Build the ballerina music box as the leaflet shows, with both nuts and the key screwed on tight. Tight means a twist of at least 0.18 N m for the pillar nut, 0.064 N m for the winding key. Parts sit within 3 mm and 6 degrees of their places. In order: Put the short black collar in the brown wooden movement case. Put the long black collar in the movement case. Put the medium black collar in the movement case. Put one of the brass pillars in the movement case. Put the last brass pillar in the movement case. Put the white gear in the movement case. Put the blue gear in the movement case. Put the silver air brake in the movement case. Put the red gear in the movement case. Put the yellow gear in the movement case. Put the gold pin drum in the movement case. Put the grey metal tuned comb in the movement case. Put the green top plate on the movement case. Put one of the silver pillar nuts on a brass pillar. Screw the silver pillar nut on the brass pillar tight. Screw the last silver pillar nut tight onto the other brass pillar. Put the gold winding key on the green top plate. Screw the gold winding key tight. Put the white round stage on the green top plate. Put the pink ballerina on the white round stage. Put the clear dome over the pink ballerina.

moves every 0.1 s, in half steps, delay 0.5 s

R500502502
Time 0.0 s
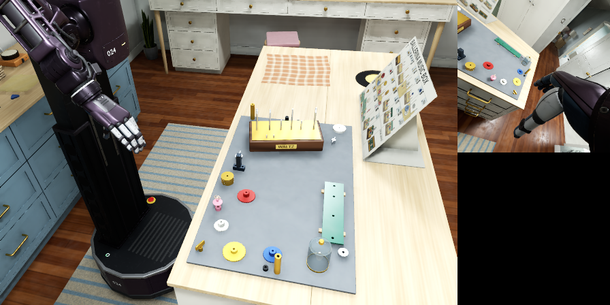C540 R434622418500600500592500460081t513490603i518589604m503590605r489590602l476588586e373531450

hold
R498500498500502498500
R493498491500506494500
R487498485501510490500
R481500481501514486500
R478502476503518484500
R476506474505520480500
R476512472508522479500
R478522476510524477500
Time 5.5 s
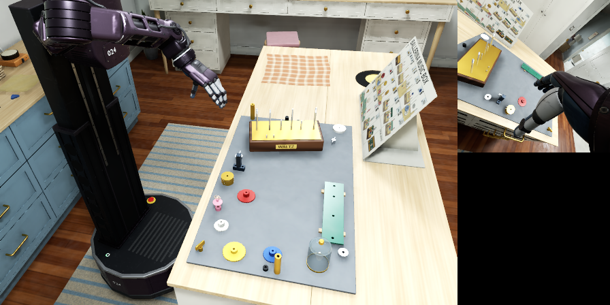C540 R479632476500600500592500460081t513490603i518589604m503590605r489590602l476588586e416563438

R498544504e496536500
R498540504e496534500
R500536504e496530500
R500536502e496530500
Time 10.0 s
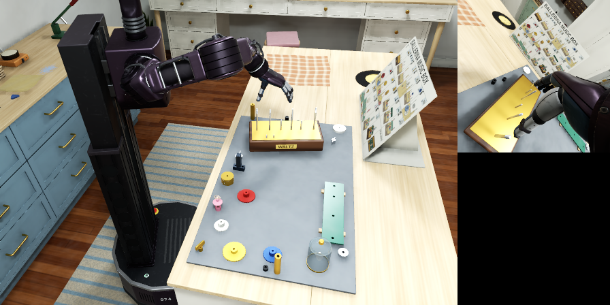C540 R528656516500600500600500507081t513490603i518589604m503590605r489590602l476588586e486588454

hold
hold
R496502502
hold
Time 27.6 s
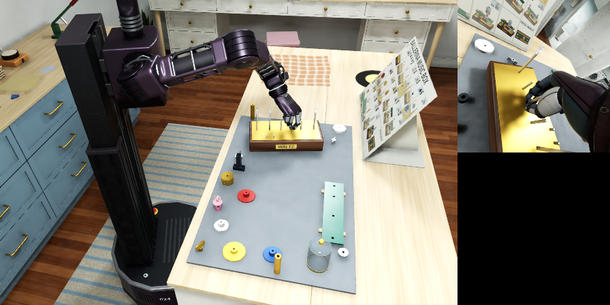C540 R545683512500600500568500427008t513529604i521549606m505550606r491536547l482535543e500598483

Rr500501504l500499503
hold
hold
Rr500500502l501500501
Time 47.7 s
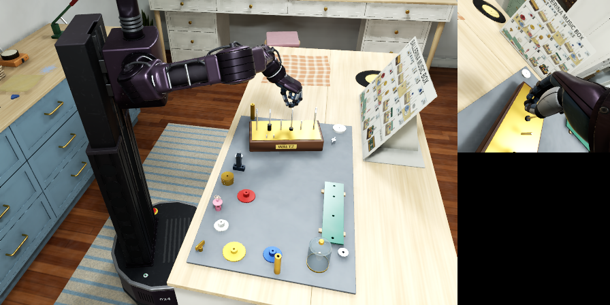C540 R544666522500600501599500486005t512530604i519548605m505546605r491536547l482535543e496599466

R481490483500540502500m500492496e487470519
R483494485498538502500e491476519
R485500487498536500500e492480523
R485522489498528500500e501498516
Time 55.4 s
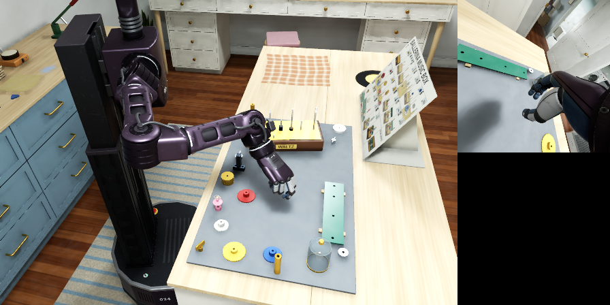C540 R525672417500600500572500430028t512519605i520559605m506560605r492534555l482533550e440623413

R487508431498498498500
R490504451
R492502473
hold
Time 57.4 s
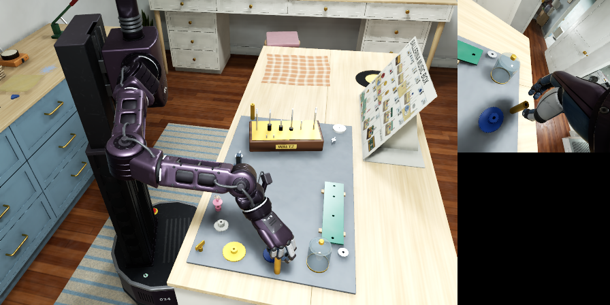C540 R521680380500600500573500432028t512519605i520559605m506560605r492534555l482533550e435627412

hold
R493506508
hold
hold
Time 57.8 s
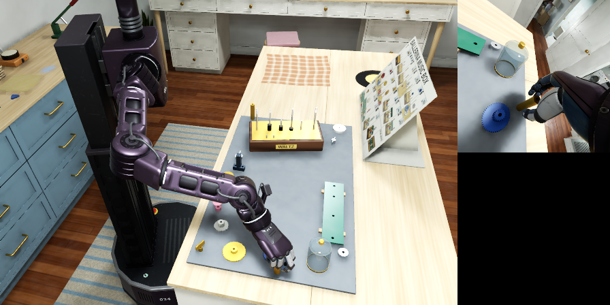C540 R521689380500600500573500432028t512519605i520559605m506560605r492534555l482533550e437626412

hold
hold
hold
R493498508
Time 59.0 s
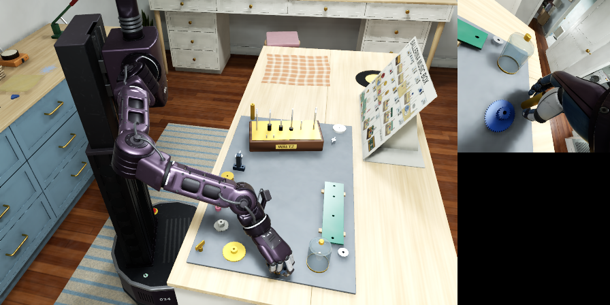C540 R521692380500600500573500432028t512519605i520559605m506560605r492534555l482533550e438626412

Rt500505500i500495500m499500500
Rt500501500i500494500m500502500
Rt501503499i499498499m500497499
Rt501509497i499496498m500494498r500500498l500500499
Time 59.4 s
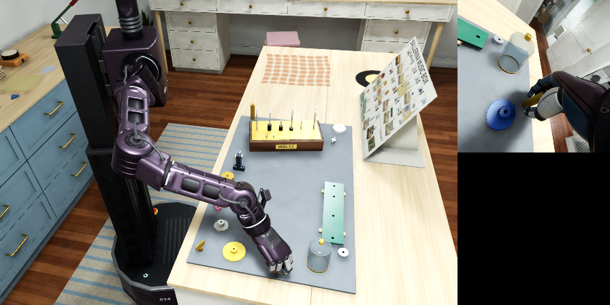C540 R520692381500600501573501432016t512525605i520553605m506554605r492534555l482533550e438626412

Rl500500498
Rt501510497r500500497
Ri499495498m500495498l501500498
Rr500500498l501501498
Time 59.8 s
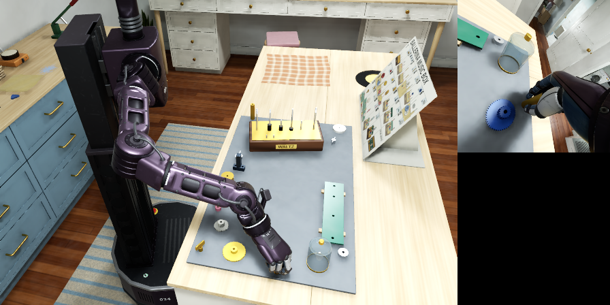C540 R521692381500600501573501432011t512527605i520549606m505553605r492534555l482533550e438626412

Rt501510497r500500498
Ri499496499r500500498l500500498
hold
Rr500500498l500500498
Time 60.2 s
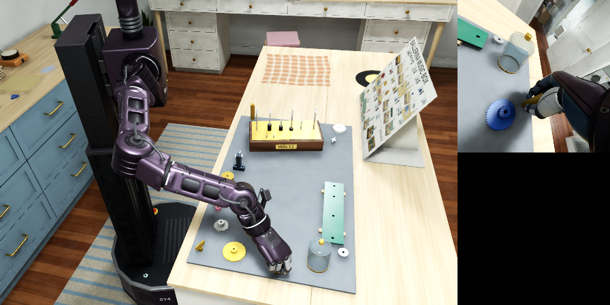C540 R520692381500600501573501432009t513529604i520549605m505552605r492533553l482533548e438626412

R494500506
hold
R494500506r500501499l500501499
hold
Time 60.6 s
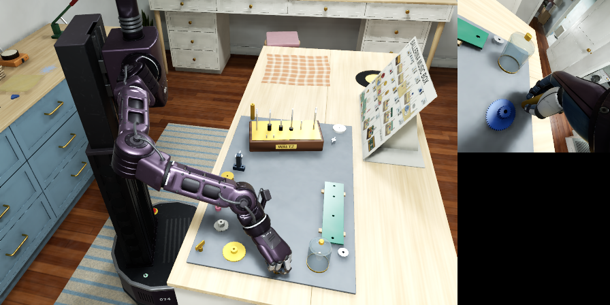C540 R520692381500600501573501432009t513529604i520549605m506552605r492533550l482533545e438626412

hold
R495478508
R499458516r500501499l500501499
R510454549498500500500
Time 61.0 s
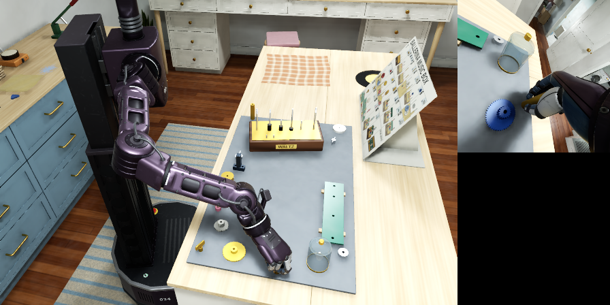C540 R520692380500600501573501432009t513529604i520549605m506552605r492534549l482534544e438626412

R520462582
R529468600t501512496i499495498m499494498r499501499
R530472609t501514495m499493497
R530476609i499494498
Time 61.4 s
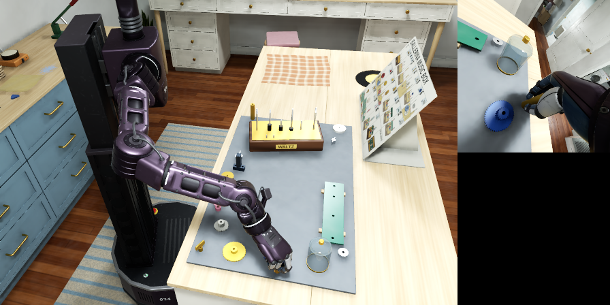C540 R521688381500600501573501432009t513529604i520549605m506552605r492534548l482535543e437626412

R530474609502498500500t501514495m500492497
R530474607
R530474609
R532472609
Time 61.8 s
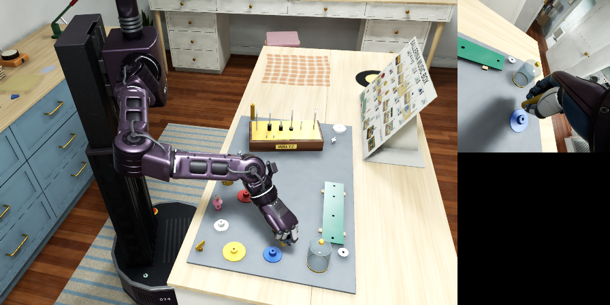C540 R527681399500600500573500431008t513529604i520548605m505552605r491536547l482536543e440624413

R532472609
R530474607m500491496
R530474607500498500500
R530474609e576466554
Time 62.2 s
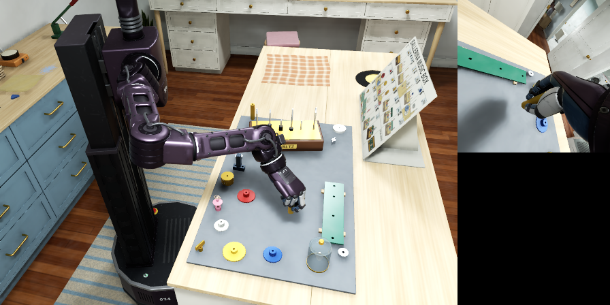C540 R534676421500600500573500432007t513530604i520548605m505552606r491536547l482536543e451619416

R530472609e575452564
R530472609e573448574
R530472607e566450579
R530472607e560450587
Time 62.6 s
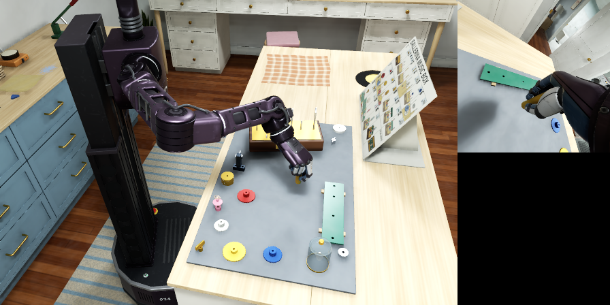C540 R542670443500600500574500432007t513530604i520548605m506552605r491536547l482536543e466614423

R532472607e553458590
R532472607500498500500e549466596
R530472607e543474597
R530472607e537484597
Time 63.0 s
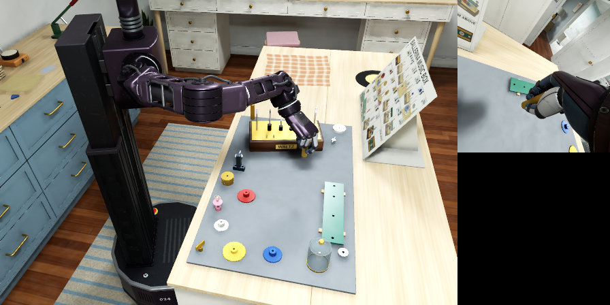C540 R549664465500600500574500433008t513530604i520548605m506552605r491536547l482536543e481603438

R530474607m499490495e531488601
R528476602e527498596
R525480590e522510582
R513500561
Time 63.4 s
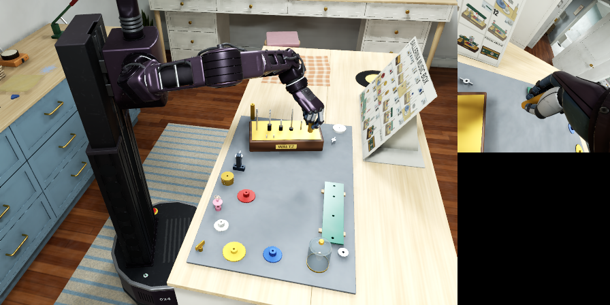C540 R557659487500600500574500433008t513530604i520548605m506552605r491536547l482536543e491594458

R504518530
R499518508
hold
hold
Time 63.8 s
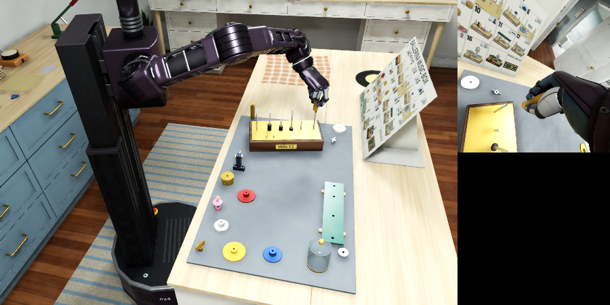C540 R563653507500600500574500433007t513530604i520547605m505552605r491536547l482536543e496591479

hold
hold
hold
R494500502
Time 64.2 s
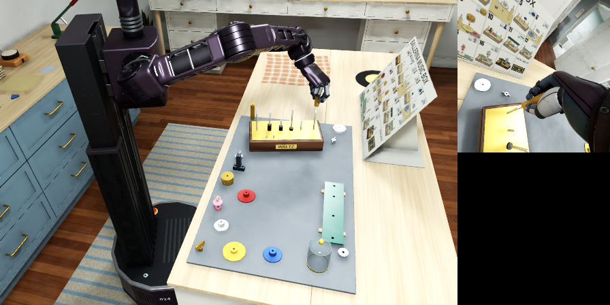C540 R565656511500600500574500433007t513530604i520547605m505552605r491536547l482536543e497593482

hold
Rt500512496
hold
hold
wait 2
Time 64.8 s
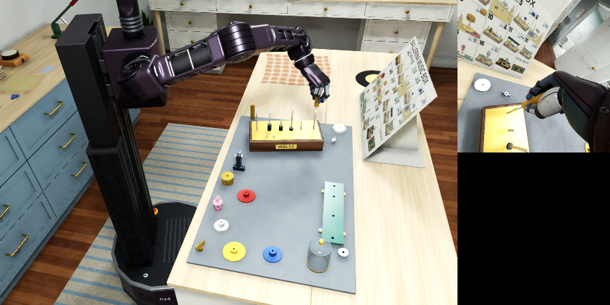C540 R564656511500600500574500433007t513530604i520547605m505552605r491536547l482536543e497593482

hold
R496502504502500502500
R498504502504500504500
R498506502504500504500
R498510502
R496512502
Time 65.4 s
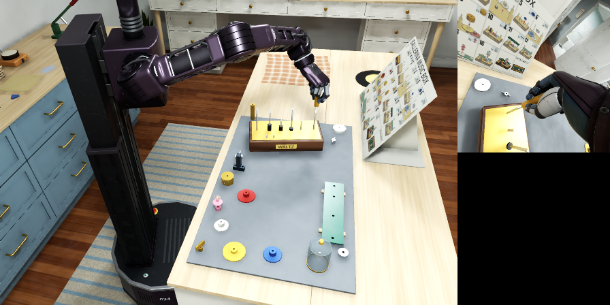C540 R564656511500600500574500433007t513530604i520547605m505552605r491536547l482536543e497593482

R496512502
R496512502
R496512504
R496508504
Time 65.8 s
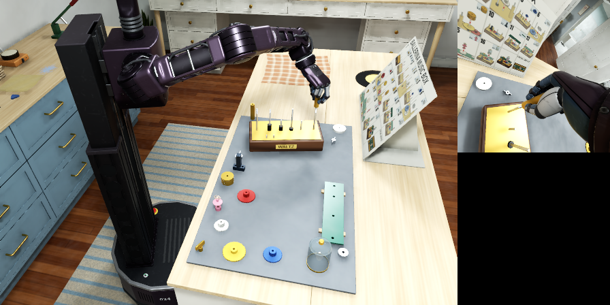C540 R565657511497600502574504433007t513530604i520547605m505552605r491536547l482536543e498594482

hold
hold
R494518502
R494538502
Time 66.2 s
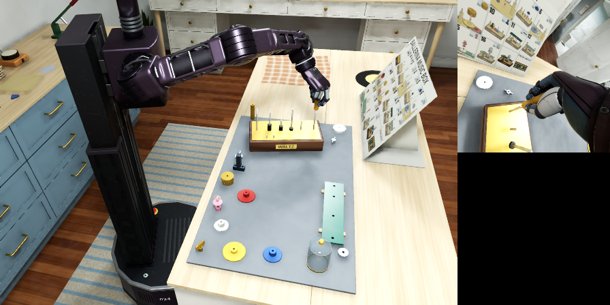C540 R565660511497600502574504433007t513530604i520547605m505552605r491536547l482536543e498596482

R496550502
R496558502t499513495i499497499
R496558502
R494556502e510536503
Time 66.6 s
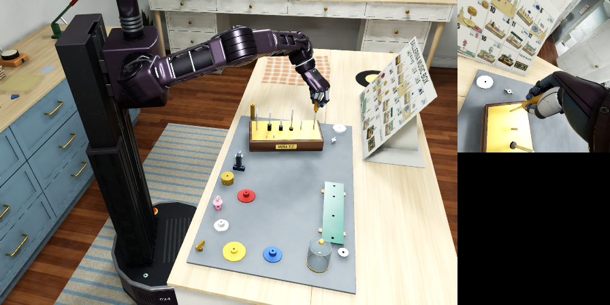C540 R565661511497600502574503433007t513530604i520547605m505552605r491536547l482536543e499597482

R494546502e508530503
R496536502e506528500
R496520500
hold
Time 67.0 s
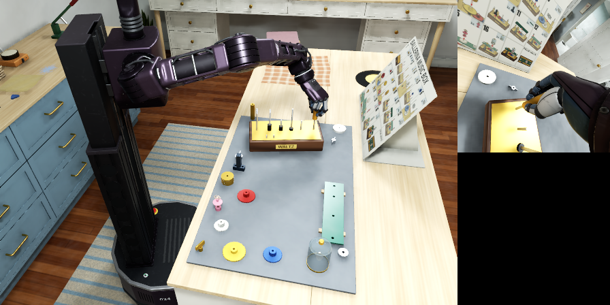C540 R565672511497600502574504433007t513530604i520547605m505551605r491536547l482536543e501603482

R494500502
hold
hold
R496502502t499507498i499499499m500495498
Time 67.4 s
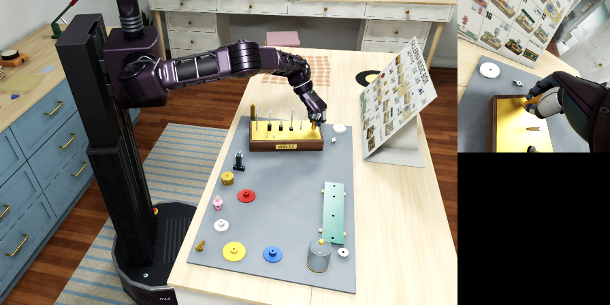C540 R565680511497600502574503433007t513530604i520547605m505551605r491536547l482536543e502607484

Rt500499500i500499500m500499500
Rt500498500i500502500m500502500
Rt500496500i500504500m500504500
Rt500492500i501511500m500509500r500500501l500500501
Ri500511500m500507500r500498505l500498504
R496500502i500507500m500503500r500499504l500499503
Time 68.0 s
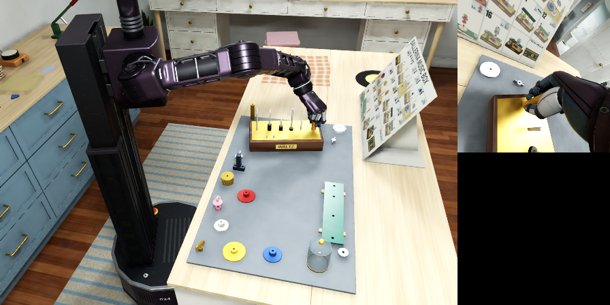C540 R565680511497600502574503433009t513529604i520548605m505552605r491536547l482536543e502607484

Rr501498504l501498504
Rr500500504l500500502
Rr500500504
R496488502l500500501
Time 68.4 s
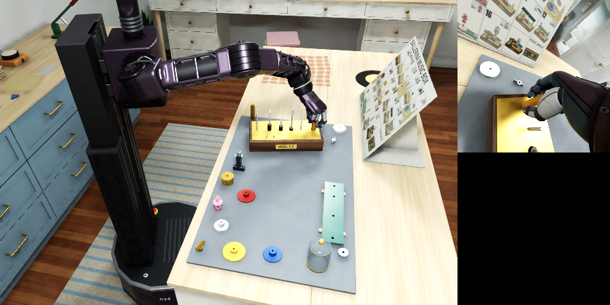C540 R565680511497600502574503433025t513521604i521557605m505559605r491535549l481535544e502607484

R496468502
R496442502
R494416504l500500501
R483410511500498500500e485454491
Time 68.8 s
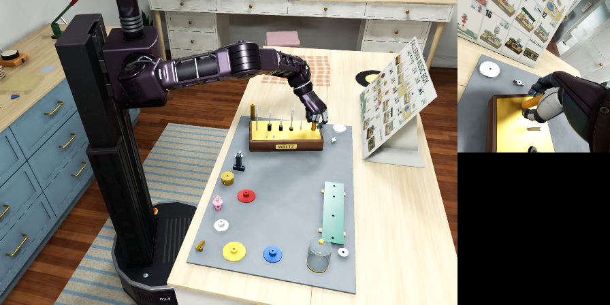C540 R565680511497600502574503433028t513520604i520559605m505559605r492534554l481534548e502607483

R464418523
R443448542498496500500l501500501e482454505
R422486556498494500500e483458517
R411518564498492500500e488472521
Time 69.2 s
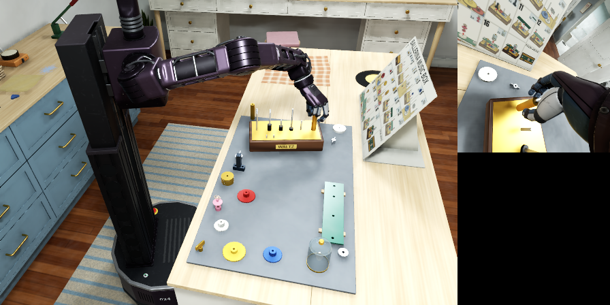C540 R565669511498600502574503433028t513519604i520559605m505559605r492534555l482534549e500601482

R409532565500492500500l500499500e494488522
R409536563500492500500
R409536563498492500500
R411536566498494500500
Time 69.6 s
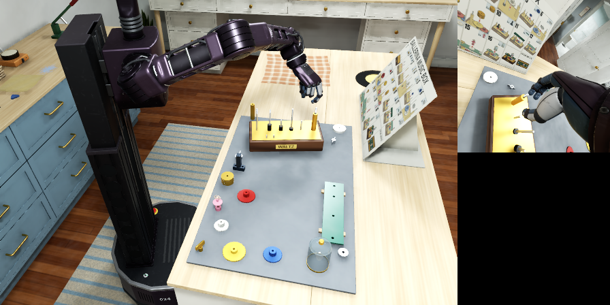C540 R554658518498600502576502436028t513519604i520559605m505559605r492534555l482534550e495589484

R409538565500494500500
R411536564500492500500
R417534558498492500500e507524535
R436530545e512532521
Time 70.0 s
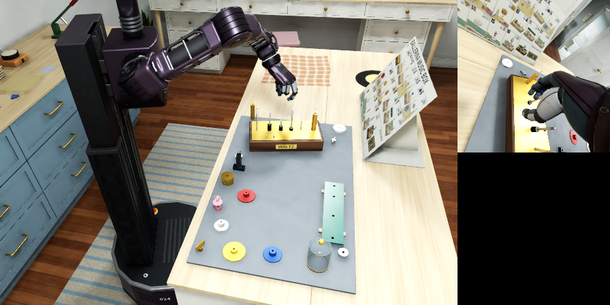C540 R536664531499600501580501440028t513519604i520559605m505559605r492534555l482533550e494586492

R458530529500498500500
R479524516
R489512507
hold
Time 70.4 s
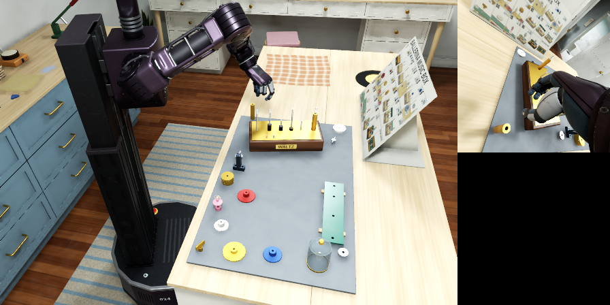C540 R518671544500600500583500444028t513519604i520559605m505559605r492534555l482533550e494589504

hold
hold
hold
hold
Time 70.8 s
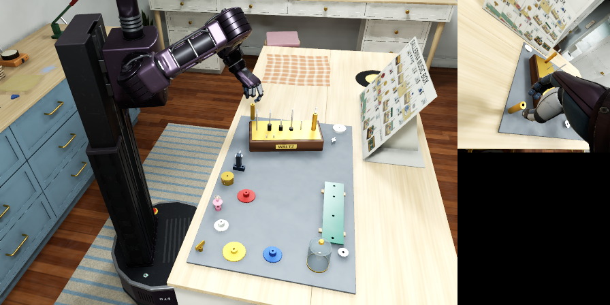C540 R513676548500600500584500445028t513519604i520559605m505559605r492534555l482533550e495593508

R500502504
hold
R500502502
R498502502
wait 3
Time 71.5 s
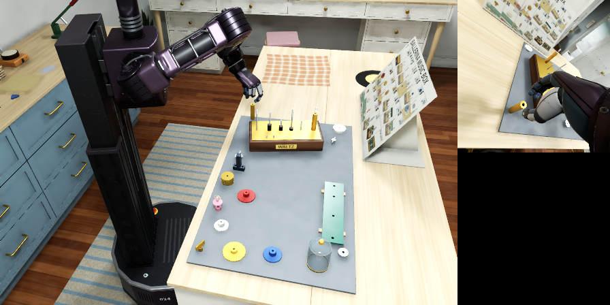C540 R513676548500600500584500445028t513519604i520559605m505559605r492534555l482533550e495593508

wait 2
R498516502
R498532502
R498544502e517534487
R498546502e517538487
R498548502e517540487
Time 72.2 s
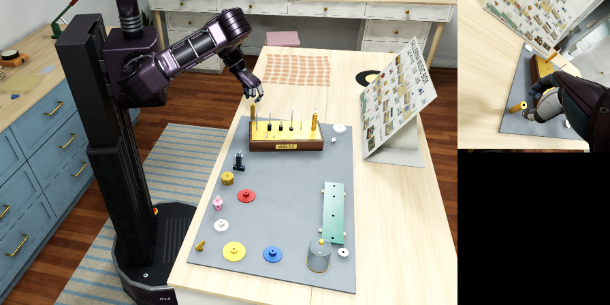C540 R513676548500600500584500445028t513519604i520559605m505559605r492534555l482533550e495593508

R498546502e515538487
R498540502
R496532502
R498518502
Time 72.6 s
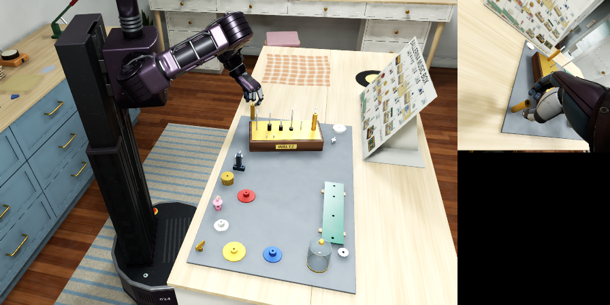C540 R513682548500600500584500445028t513519604i520559605m505559605r492534555l482533550e497600509

R498508502
hold
hold
Rt500505500i500496500m500496500
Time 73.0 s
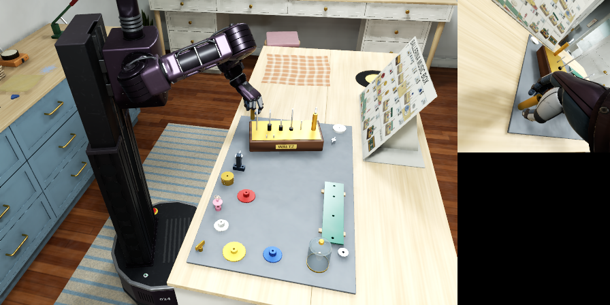C540 R513691547500600500584500445028t513519604i520559605m505559605r492534555l482533550e499607510

hold
Rm500496500
Rt500504500i500496500m500496500
Rm500496500
Rt500504500i500496500m500496500
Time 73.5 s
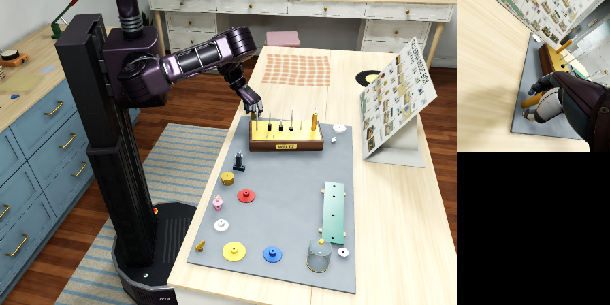C540 R513692547500600500584500445026t513520604i520559605m505558605r492534555l482533550e499607511

Rt500504500i500496500m500496500
Rt500504500i500496500m500496500
Rt500499500i499496500m501500500
Rt500505498i499499499m500499499
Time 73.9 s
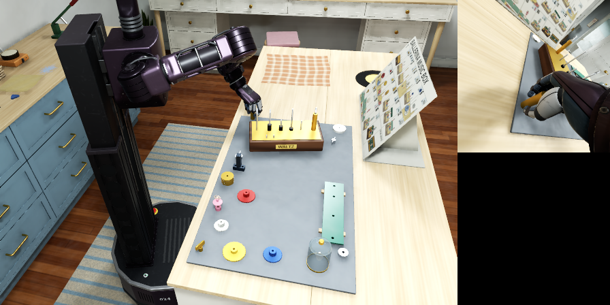C540 R513692547500600500584500445015t513526604i520553605m505553605r492534555l482533550e499607511

Rt501511497i499497499m500496498r500500498l500500499
Rt501516494i499495498m499494497l501500498
Rt501515495i499494498m500493497r500500497
Ri499493497l501501498
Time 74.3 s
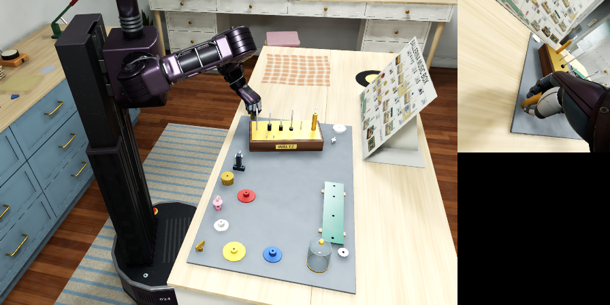C540 R513692547500600500584500445011t513527605i520550605m505550605r492534555l482533550e499607511

Ri498492497r500500498l501500498
Rr500500498l500500498
hold
R498498502i499493498r500500498l500500498
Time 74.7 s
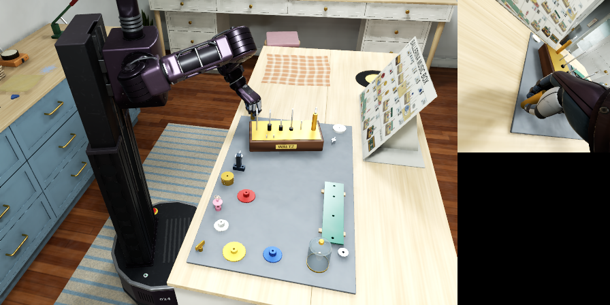C540 R513692548500600500584500445009t513530604i520551605m505550605r492534553l482533548e499607511

R498482502
R498462498r500500498l500501498
R498446480500506500500e495446460
R499436458500512500500e490430445
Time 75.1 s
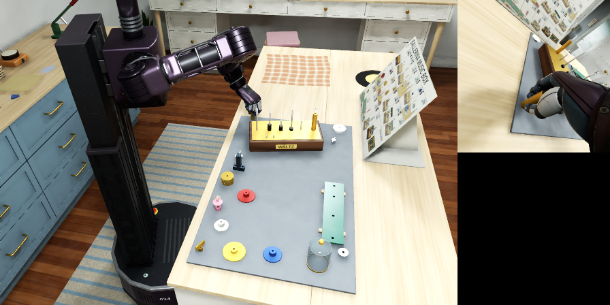C540 R513692547500600500584500445009t513529604i520551605m506550605r492534551l482533546e499607511

R502432442500516500500m499492497r500501499l500501499e478412444
R503430434500518500500e464402445
R501428430498520500500e460410439
R501428430498520500500e457420435
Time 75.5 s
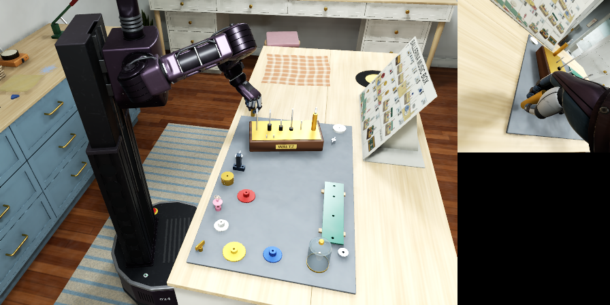C540 R513685546500600500583500444009t513530604i520551605m506550605r492534549l482534544e498601508

R501430430500520500500r500501499e459434427
R501432430500520502500e464450417
R503440434498518502500
R502452444498516500500e471472436
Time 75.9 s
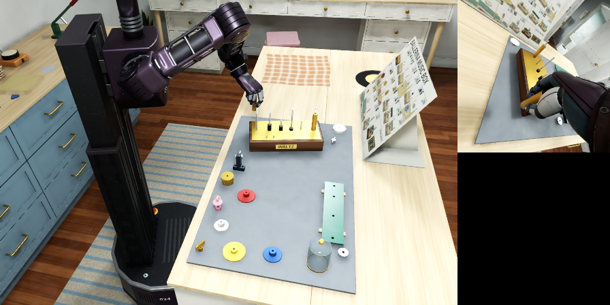C540 R514671532500600501575500434008t513530604i520551605m505550605r492535548l482535543e491583499

R500486468e485488465
R499512490
R498518502
hold
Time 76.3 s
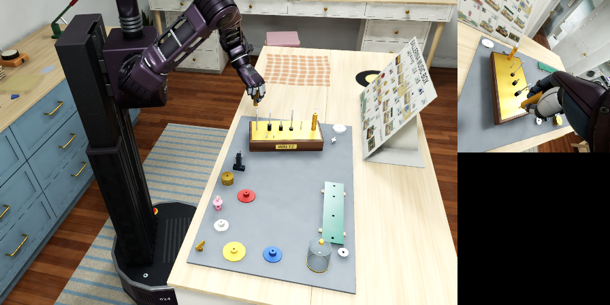C540 R515657517500600501565501424008t513530604i520551605m505550605r492535547l482535543e483571486

R496504502500502500500
hold
hold
R498500504
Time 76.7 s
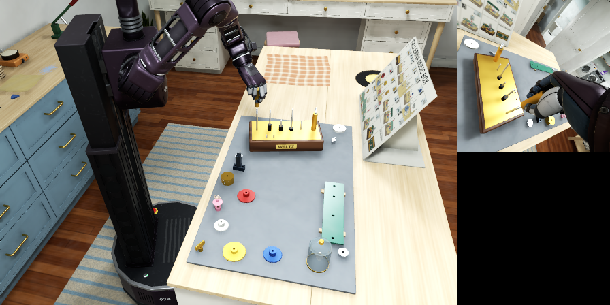C540 R515656512500600500562500422008t513530604i520551605m505550605r492535547l482535543e481569484

hold
hold
hold
hold
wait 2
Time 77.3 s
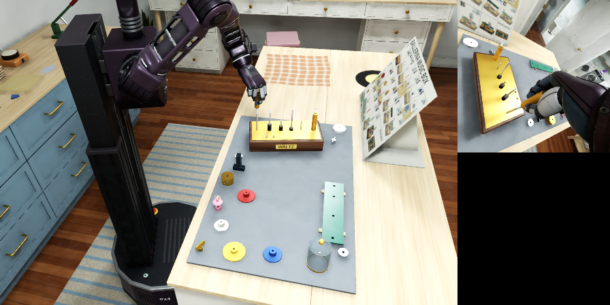C540 R515656512500600500562500421008t513530604i520551605m505550605r492535547l482535543e481570484

hold
R496502504
R496504504498500496500
R496506504
R496510504
R498512504
R498512504t500513496r499501500
R498512504
R496510502
